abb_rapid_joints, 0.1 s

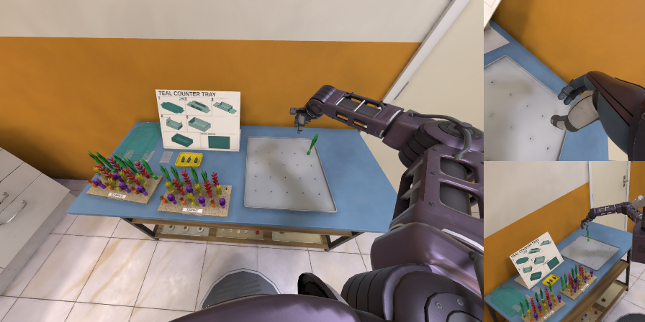R joints 89 59 -96 82 63 -56 50, 601 -354 226, 0 0 -100, 96 -29 0, 28, tips 13 19 104, 20 59 105, 5 60 106, -8 34 55, -18 33 50. Torso joints 730. Base. Head -12 50. Camera 126 -19 647, 63 -13 -77, -20 -98 0
MoveAbsJ [89.5,58.8,-96.4,82.0,63.1,-56.5,49.9], vmax, fine, tool0;
g_MoveTo 27.7;
Set_thumb [13.0,19.2,104.4];
Set_index [20.1,59.4,105.5];
Set_middle [4.9,59.6,105.8];
Set_ring [-8.2,33.5,55.5];
Set_little [-18.1,33.0,49.6];
Set_torso [730.2];
Set_base [0.0,0.0,0.0];
Set_head [-11.6,50.0];

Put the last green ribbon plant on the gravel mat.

MoveAbsJ [87.2,57.7,-95.2,69.6,66.0,-53.6,44.5], vmax, fine, tool0;
g_MoveTo 27.9;
Set_thumb [13.1,19.6,104.8];
Set_index [20.1,59.8,105.5];
Set_ring [-8.2,33.5,54.9];
Set_little [-18.0,33.0,49.6];
